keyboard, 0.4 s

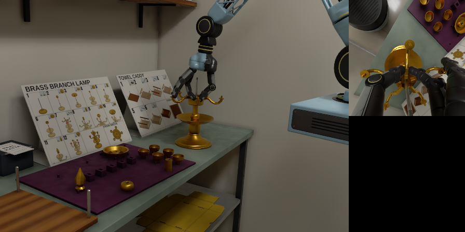R 107 258 1501, -11 99 -2, -99 -11 -4, 4, tips 0 -15 175, 30 94 176, 0 13 178, -30 95 176. Camera 476, 1 23 97, 100 -5 0

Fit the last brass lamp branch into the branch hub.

> a1 z5 thumb 0 -4 0 middle 0 4 1
